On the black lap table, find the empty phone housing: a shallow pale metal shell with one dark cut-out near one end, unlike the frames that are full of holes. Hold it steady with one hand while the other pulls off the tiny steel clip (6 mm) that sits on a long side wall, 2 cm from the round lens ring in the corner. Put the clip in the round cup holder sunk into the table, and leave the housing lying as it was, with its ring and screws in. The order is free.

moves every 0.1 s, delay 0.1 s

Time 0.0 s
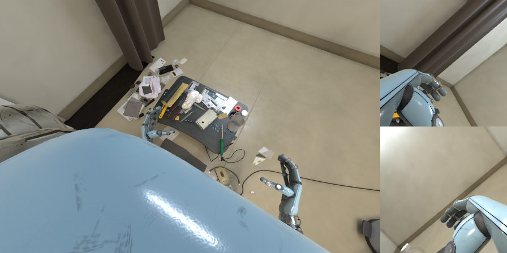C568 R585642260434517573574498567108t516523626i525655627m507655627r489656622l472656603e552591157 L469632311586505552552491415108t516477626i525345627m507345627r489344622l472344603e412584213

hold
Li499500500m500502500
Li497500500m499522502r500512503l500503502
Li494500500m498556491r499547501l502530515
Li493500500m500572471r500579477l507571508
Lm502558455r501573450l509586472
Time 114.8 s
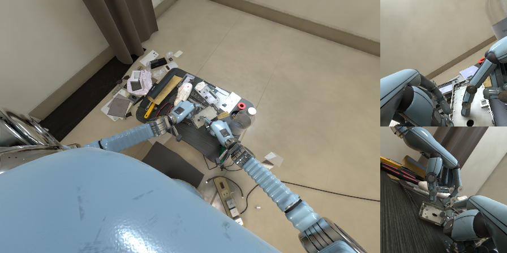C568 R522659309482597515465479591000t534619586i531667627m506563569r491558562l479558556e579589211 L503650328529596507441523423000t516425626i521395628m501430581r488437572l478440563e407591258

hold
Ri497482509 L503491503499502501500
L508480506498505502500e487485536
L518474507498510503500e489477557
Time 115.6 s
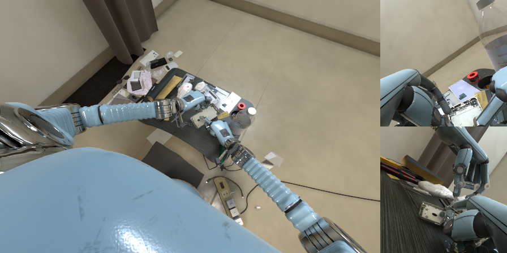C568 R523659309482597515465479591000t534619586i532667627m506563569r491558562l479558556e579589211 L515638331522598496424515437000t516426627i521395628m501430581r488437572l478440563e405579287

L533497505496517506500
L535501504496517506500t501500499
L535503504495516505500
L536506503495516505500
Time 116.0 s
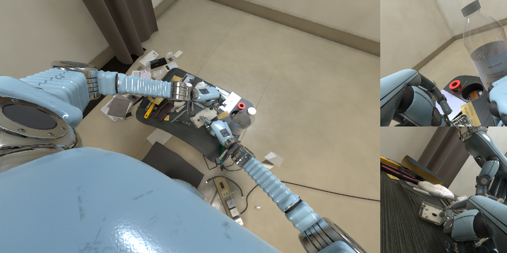C568 R523659309482597515465479591000t534619586i532667627m506563569r491558562l479558556e579590211 L529638332511599486410504457000t516425626i521395628m501430581r488437572l478440563e419567311

L536507503496516505500
L530506502497513504500
Ri495481509 L524506500497510503500i500502499
L521508500498508503500
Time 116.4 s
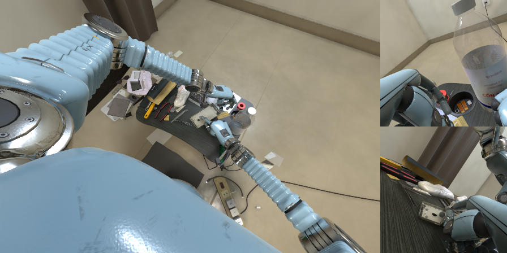C568 R522659309482597515465479591000t534619586i532667627m506563569r491558562l479558556e579589210 L542641332501598479403496477000t516426626i521395628m501430581r488437572l478440563e443552327

L520507504499507503500
L526512503498510504500e580476492
Ri496482508 L534517502498513505500e579497479
L533519498498512506500e559515474
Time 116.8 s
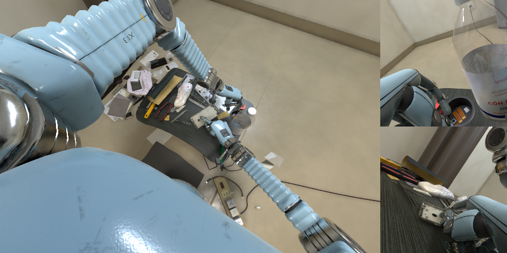C568 R523659309481597516465479591000t534619586i531666627m506563569r491558562l479558556e579590211 L553645332494597477401492491000t516426626i521395628m501430581r488437572l478440563e474538330

L527519495499508504500e537525475
L518517495499505502500e519526481
L512514496e508522487
L506509498i499502500e502512494
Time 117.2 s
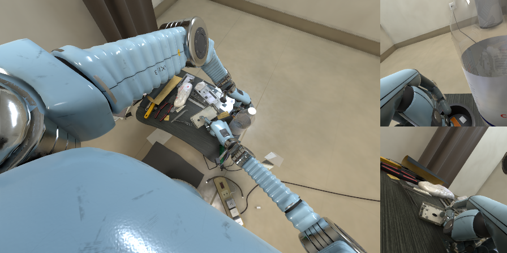C568 R520665311481597515464479591000t534619586i531667627m506563569r491558562l479558556e577595213 L561658333486596476401486504000t516426626i521395628m501430581r488437572l478440563e491553321

Le500503498
Ri497482509
hold
hold
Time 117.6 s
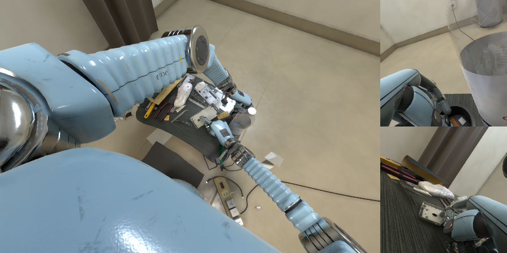C568 R522659309482597515464479591000t534619586i532667627m506563569r491558562l479558556e579589211 L564653330486596476401487503000t516426626i521394628m501430581r488437572l478440563e494550317

hold
Ri496482510
hold
hold
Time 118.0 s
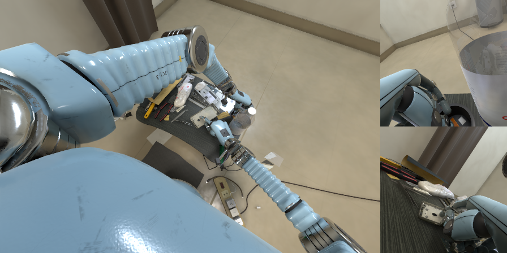C568 R523659309482597515465479591000t534619586i532667627m506563569r491558562l479558556e579589211 L564653330486596476401487503000t516426626i521394628m501430581r488437572l478440563e494550317

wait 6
Ri495481509
hold
hold
Ri496481509
hold
hold
hold
hold
Ri496482508 Lm499500501
hold
hold
hold
Lm500499500
Ri496481509
Li500502500
hold
Ri496481510
hold
hold
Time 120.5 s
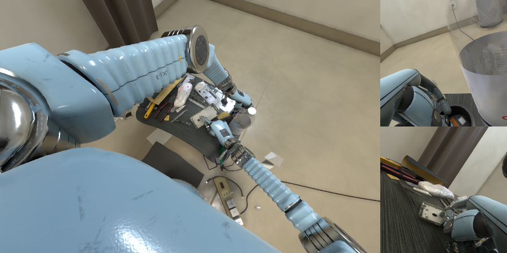C568 R522659309482597515465479591000t534619586i532667627m506563569r491558562l479558556e579589211 L564653330486596476401487503000t516426626i521395628m501431581r488437572l478440563e494550317

Ri496481510
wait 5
Ri497481509 Li499502499
hold
Li499502500r499500500
Ri496481509
hold
hold
hold
hold
Ri496482508
hold
hold
Ri495482509
Lr500500499
hold
hold
hold
Ri496482510
hold
Ri496481510
hold
hold
hold
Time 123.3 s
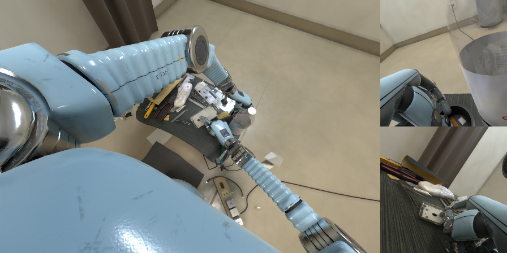C568 R522659309481597515464479591000t534619586i532667627m506563569r491558562l479558556e579589211 L564653330486596476401487503000t516426626i521395628m501431581r488437572l478439563e494550318

hold
hold
hold
Ll501499500
Ri496480509
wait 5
Ri497482509
L499498501500500501500
L493491504l502500500e491487511
L486483506500498500500e480478519
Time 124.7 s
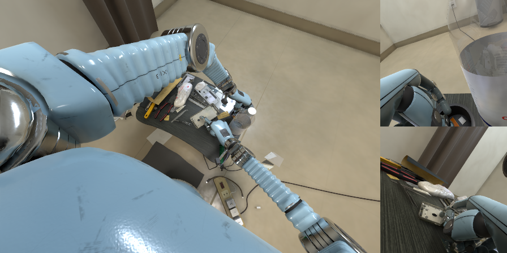C568 R521665311481597515464479591000t534619586i532667627m506563569r491558562l479558556e577595213 L562658332485596476401486503000t516426626i521395628m501431581r488437572l478439563e492555320

L477478508500495500500e469471524
L469478508501493501500e462470524
L464482508501491502500e457475521
L462487507501490502500
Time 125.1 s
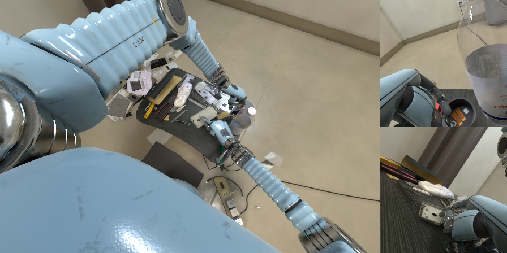C568 R522659309481597515465479591000t534619586i532667627m506563569r491558562l479558556e579589211 L552643334487596477401485494000t516426626i521395628m501431581r488437572l478439562e481538327

L460491507501489502500
Ri495482509 L459495506501488502500
L459498505501487502500
L461499504501488502500
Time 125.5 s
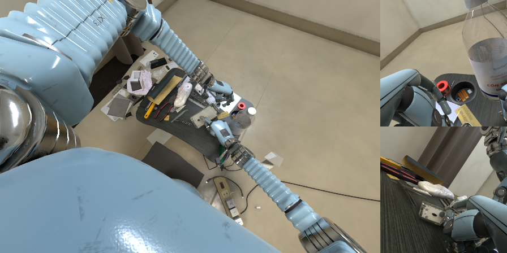C568 R522659309481597515465479591000t534619586i532667627m506563569r491558562l479558556e579590211 L535639336488597477404483476000t516426626i521395628m501431581r488437572l478439562e459533333

L469500503500490502500
L479501503500493502500
L490502502
Ri496481510 L497501500
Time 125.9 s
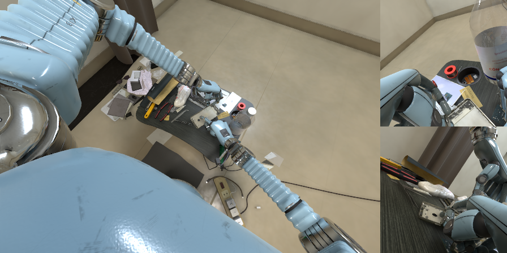C568 R523659309481597515465479591000t534619586i532667627m506563569r491558562l479558556e579589211 L523639338489597477409481463000t516426626i521395628m501431581r488437572l478439562e442535332

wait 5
Ri496481509 Lr501500500
hold
hold
Lr499500500
hold
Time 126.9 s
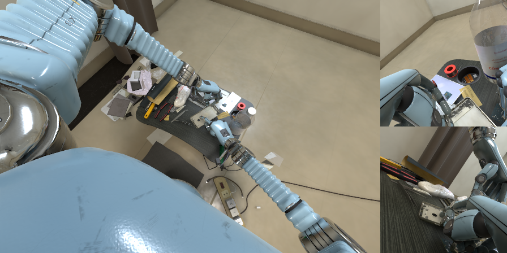C568 R522659309481597515464479591000t534619586i532667627m506563569r491558562l479558556e579589211 L523639338489597477409480463000t516426626i521395628m501431581r488437572l478439562e441535332

hold
Lr501500500
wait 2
Lr499500500
L499501500
Ri497482509 L492501497501498499500
L482501494501496497500
L472502491502494496500
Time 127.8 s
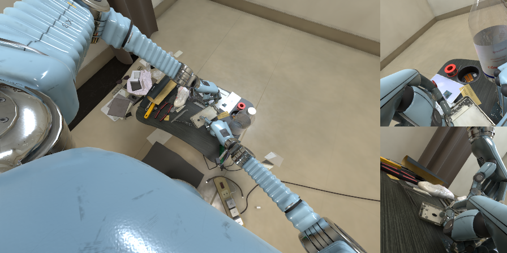C568 R522659309481597515465479591000t534619586i532667627m506563569r491558562l479558556e579589211 L521639337490597477410482462000t516426626i521395628m501431581r488437572l478439563e438536331

L467503488503492496500
L465505485504491495500
L466507484504491494500
Ri496482508 L468512483504490494500
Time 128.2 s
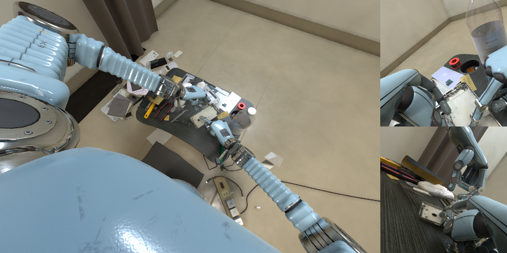C568 R523659309481597515465479591000t534619586i532667627m506563569r491558562l479558556e579589211 L507640331499598482414490450000t516426626i521395628m501431581r488437572l478439563e418544322

L471516481504490494500
L480518482504491495500
L488518485503493496500
Ri496482509 L495516489502495497500
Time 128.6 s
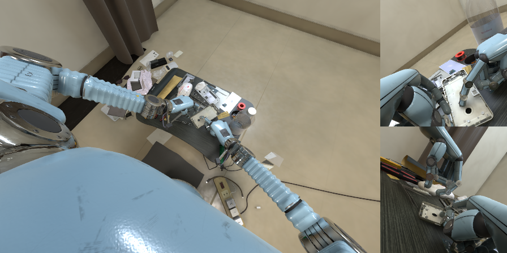C568 R523659309481597515465479591000t534619586i532666627m506563569r491558562l479558556e579590211 L497646324509599488421500439000t516426626i521395628m501431581r488437572l478439563e403555307

L498513493501497499500
L500508496500498500500e501507496
L500503498500499500500e501501500
hold
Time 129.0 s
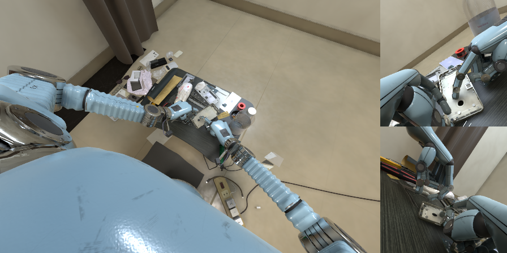C568 R523659309482597515465479591000t534619586i532667627m506563569r491558562l479558556e579589211 L496650321511599490424502435000t516426626i521395628m501431581r488437572l478439563e401562300

hold
Ri496482510
hold
Ri495481510
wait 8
Ri496480509
hold
hold
hold
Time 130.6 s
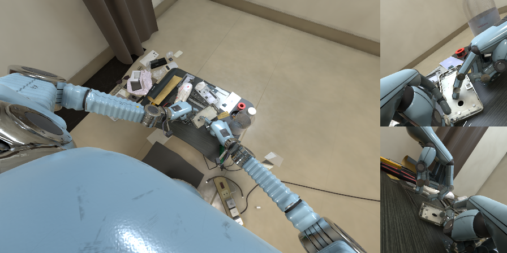C568 R522659309482597515465479591000t534619586i532666627m506563569r491558562l479558556e579590211 L496650321511599490424502435000t516426626i521395628m501431581r488437572l478439563e401562300

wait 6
L499503499
Ri496482510 L498506497
L498506497
L499504498
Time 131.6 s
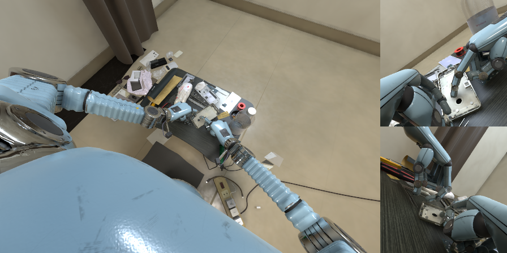C568 R523659309482597515465479591000t534619586i532667627m506563569r491558562l479558556e579590211 L496652321511599490424502435000t516426626i521395628m501431581r488437572l478439563e401563300

L499504498
Ri497482509
L500503500
hold
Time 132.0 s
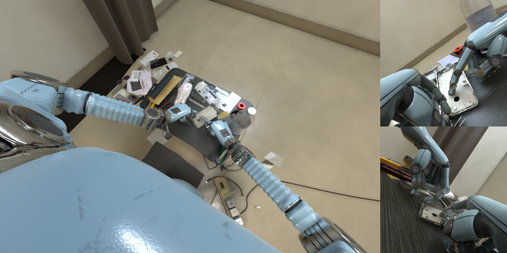C568 R523659309482597515464479591000t534619586i532667627m506563569r491558562l479558556e579590211 L495653320511599490424502435000t516426626i521395628m501431581r488437572l478439563e401564299

hold
Ri496482508
hold
hold
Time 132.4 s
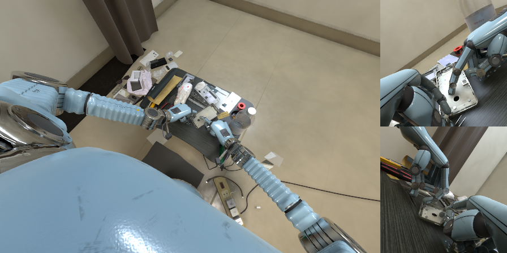C568 R523659309481597515465479591000t534619586i532667627m506563569r491558562l479558556e579590211 L495653320511599490424502435000t516426626i521395628m501431581r488437572l478439563e401564298

hold
hold
hold
hold
Ri495482509
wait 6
Ri496482510
hold
L500502500
hold
Ri497482509 L501502501
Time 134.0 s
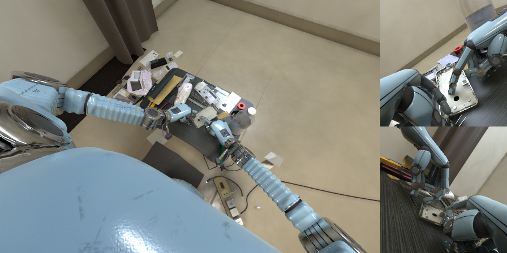C568 R523659309481597515464479591000t534619586i531667627m506563569r491558562l479558556e579590211 L495653320511599490424502435000t516426626i521395628m501431581r488437572l478439563e401565298

L501503501
L502503501
hold
Lt500500501
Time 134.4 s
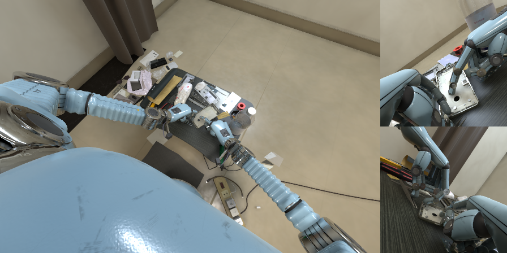C569 R525663310482597515464479591000t534619586i532667627m506563569r491558562l479558556e582594212 L499658321511599490424502435000t516425626i521395628m501431581r488437572l478439563e404569299

hold
hold
hold
Ri496482508 Lt500502501
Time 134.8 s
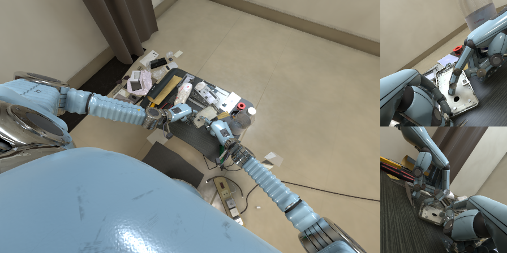C568 R523659309482597515465479591000t534619586i532667627m506563569r491558562l479558556e579590211 L496654321511599490424502435000t516424626i521395628m501431581r488437572l478439563e401565299

Lt499503501
Ri496482508
Lt499503500
hold
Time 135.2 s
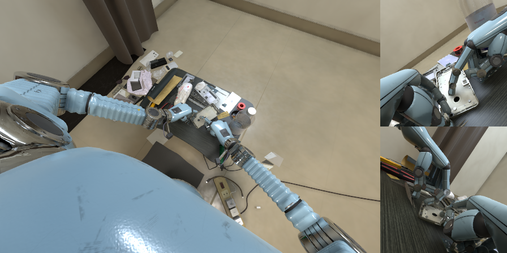C568 R523659309482597515465479591000t534619586i532667627m506563569r491558562l479558556e579590211 L496654321511599490424502435000t516424627i521395628m501431581r488437572l478439563e401565299

Ri495481509 Lt500503500
hold
hold
Ri496481510
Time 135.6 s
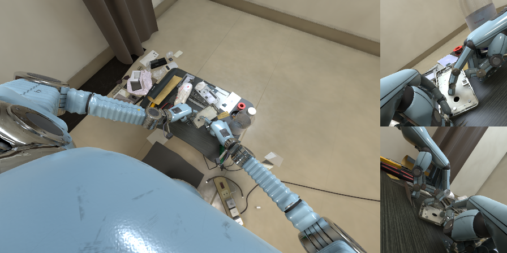C568 R522659309482597515465479591000t534619586i532667627m506563569r491558562l479558556e579590211 L496654321511599490424502435000t516425626i521395628m501431581r488437572l478439563e401565299

hold
hold
hold
L501501500496501504500
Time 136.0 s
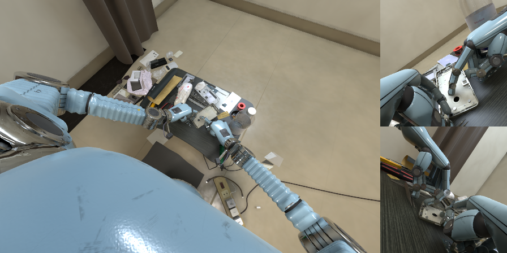C568 R522659309482597515465479591000t534619586i532667627m506563569r491558562l479558556e579590211 L496654321511599490424502435000t516425626i521395628m501431581r488437572l478439563e401565299

L502500501493502509500
L502501503491503511500
L502501503491502510500t500499500
L501501502495501506500
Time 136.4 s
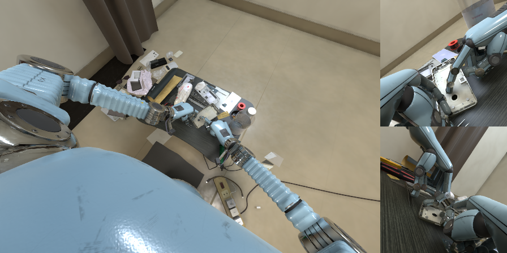C568 R523659309482597515465479591000t534619586i532667627m506563569r491558562l479558556e579590211 L496654320501598482423489438000t516427626i521395628m501431581r488437572l478439563e407559308

L501502500
Lt500499500
L501502500
L500502500
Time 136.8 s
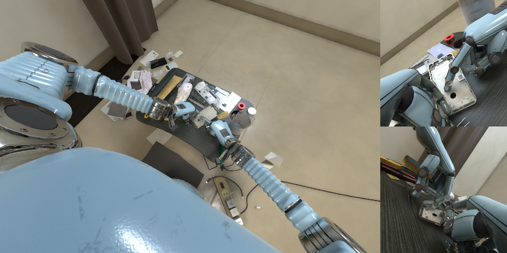C568 R523659309482597515465479591000t534619586i532667627m506563569r491558562l479558556e579590211 L497654321495597478423482439000t516426626i521395628m501431581r488437572l478439563e410557311

Li499502500
Li498502500
Li498503500
hold
L500502502i498503499
L499501503i498504499m499499501
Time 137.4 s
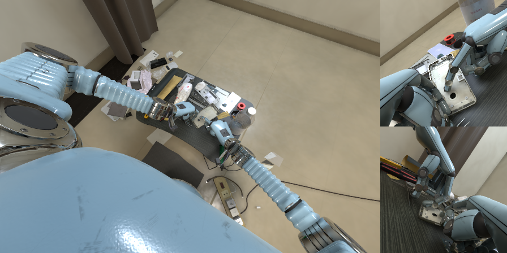C568 R523659309482597515465479591000t534619586i532667627m506563569r491558562l479558556e579590211 L497654321496597478423482439000t516425626i520395628m501431581r488437572l478439563e410557311

L499501504
L500501504i498504500
L500501504
L499501503i498504500
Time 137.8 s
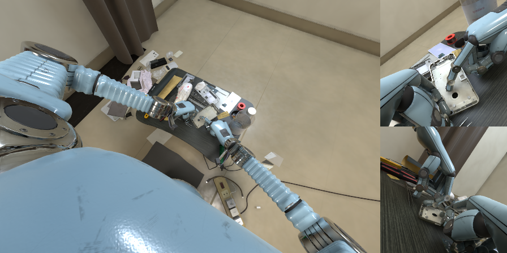C568 R523659309482597515465479591000t534619586i532667627m506563569r491558562l479558556e579590211 L497654322496597478423482439000t516425626i519396627m500432580r488437572l478439563e410557312

L499501502m499498502
Li498504500l501500500
Li498505499
hold
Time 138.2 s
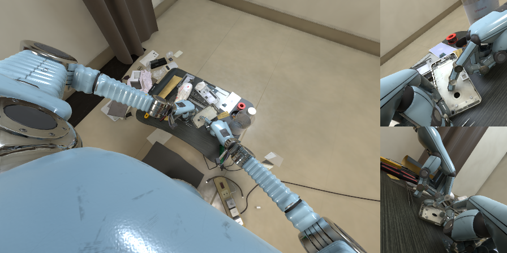C568 R523659309482597515465479591000t534619586i532667627m506563569r491558562l479558556e579590211 L496654323496597478423482439000t516425626i518396628m500433580r488437572l478439563e410556312

Lm499498501
Lr499500500
Li502503500
Li504502500m500498501
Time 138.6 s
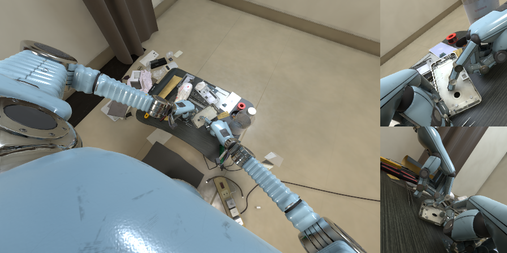C568 R523659309482597515465479591000t534619586i532667627m506563569r491558562l479558556e579590211 L496654323495597478423482439000t516426626i517395627m499433579r488437572l478440562e410556312

Li504502500
Lm501498501r499501500
Li501501500m501498501
Lm501498502
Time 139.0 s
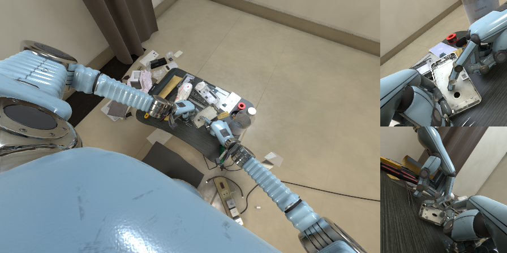C568 R523659309482597515465479591000t534619586i532667627m506563569r491558562l479558556e579590211 L496654323495597478423482439000t516425626i522396628m499432580r487437572l477439563e410556312

Li500501500r499500499l501500500
Li499501500m500499501
hold
hold
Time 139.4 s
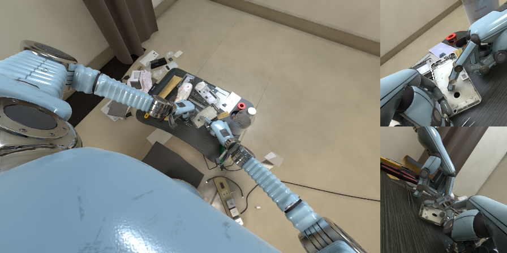C568 R523659309482597515465479591000t534619586i532667627m506563569r491558562l479558556e579590211 L496654323495597478423482439000t516426626i522396628m500431581r487437572l477440563e410556312

hold
Lr500500499l501500500
Ri497480510
hold
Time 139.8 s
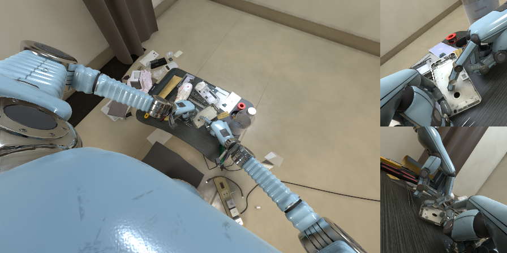C568 R523659309482597515465479591000t534619586i532667627m506563569r491558562l479558556e579590211 L496654323496597478423482439000t516426626i521396628m500431581r487437572l476440563e410556312

Li499501500
hold
hold
Ri496481510
hold
Ri495481509 Lm501499501
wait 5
Li499502500
hold
hold
L500500500
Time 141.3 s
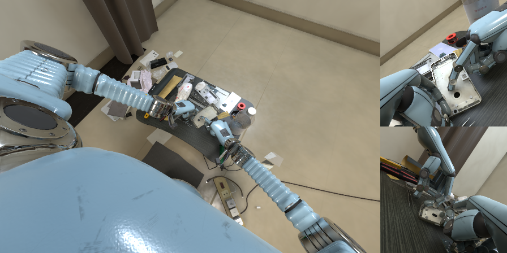C568 R522659309481597515465479591000t534619586i532666627m506563569r491558562l479558556e579590211 L496654323495597478423482439000t516425626i520395628m501431581r487437572l476440563e410556312

L500499500
L500499500
Ri496482509 L500499500
L500499501
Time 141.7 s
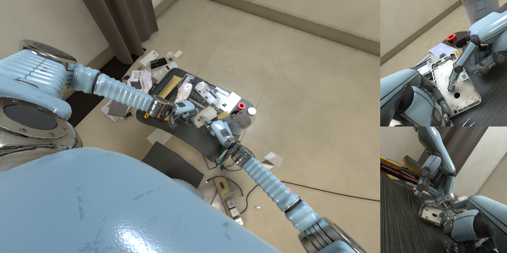C568 R523659309481597515465479591000t534619586i532666627m506563569r491558562l479558556e579590211 L496654323496597478423482439000t516425626i520395628m501431581r487437572l476440563e410556312

L499498501500501500500
L497494499502508499500
L496491498504515498500
L498491498504522499500
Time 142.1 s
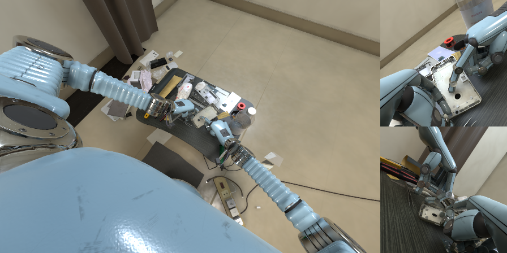C568 R522659309481597515465479591000t534619586i532667627m506563569r491558562l479558556e579590211 L495651323495598480418485445000t516425626i520395628m501431581r487437572l476440563e409554312

L499492499505528500500
L500494499505530500500
L501495498505530501500
L503497499505530501500
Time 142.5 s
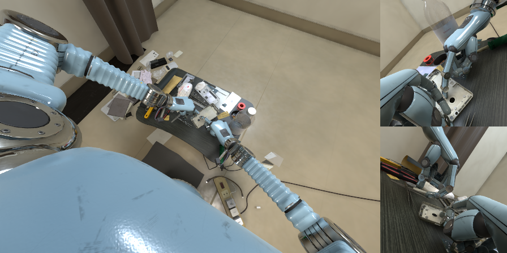C568 R523659309482597515465479591000t534619586i532667627m506563569r491558562l479558556e579590211 L495648322489599492402488482000t516425626i520395628m501431581r487437572l476440563e411545317

L503498500504530502500
Ri496482508 L503499499504530502500
L503499500504530502500l502500500e529487515
L503500500505531503500
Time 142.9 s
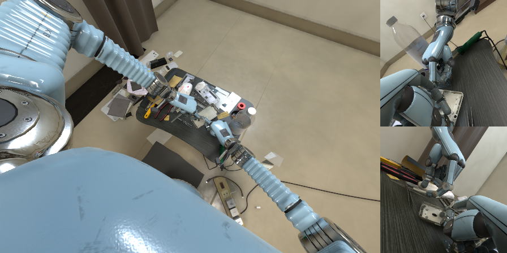C568 R522659309482597515465479591000t534619586i532667627m506563569r491558562l479558556e579590211 L496647322487599505404486525000t516425626i520395628m501431581r487437572l476440563e423537326

L503501499505531504500
Ri496482509 L504502499505530503500
Ri496481509 L505503499505530503500
L506503499505530503500
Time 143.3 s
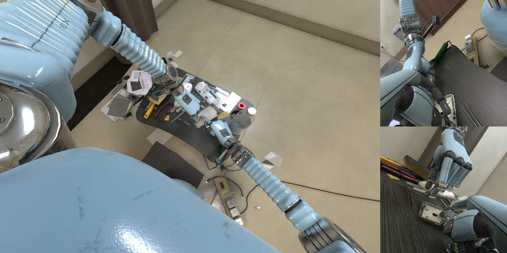C568 R522659309482597515465479591000t534619586i532667627m506563569r491558562l479558556e579589211 L497647322489598518426480564000t516425626i520395628m501431581r487437572l476440563e435534330

Ri496481510 L506504500505529503500m501499501
L505505500504525502500
L505505499503520502500
L505504499502515501500
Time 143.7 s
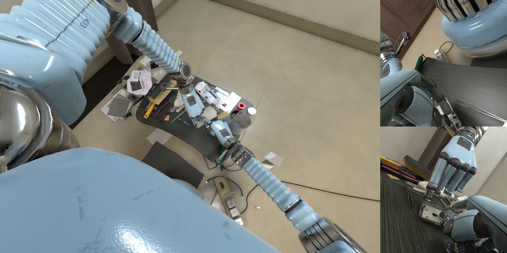C568 R522659309482597515465479591000t534619586i532667627m506563569r491558562l479558556e579589211 L499649322496596528458473586000t516425626i520395628m502431581r487437572l476440563e448534333

Ri497481510 L504503500502510501500i499502500
L502503500501505500500l501500500
Li499502499
hold
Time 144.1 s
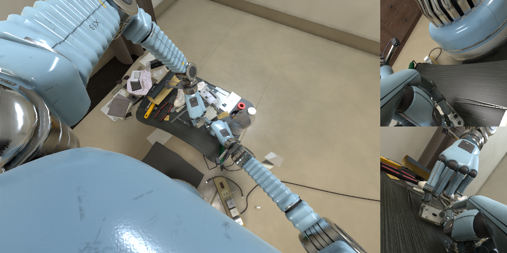C568 R522659309482597515465479591000t534619586i532667627m506563569r491558562l479558556e579589211 L501650323499595531470470591000t516425626i520394628m502431581r487437572l476440563e454534333

Ri496481509
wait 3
L499500500
hold
Ri495482509
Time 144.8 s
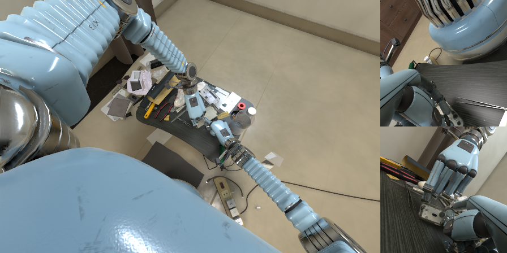C568 R522659309481597515465479591000t534619586i532666627m506563569r491558562l479558556e579590211 L501649322499595531469471591000t516425626i519395627m502431581r487437572l476440563e453534333

L500501501
hold
L501503499
L502506498
L502508498
Ri496482509 L502507498
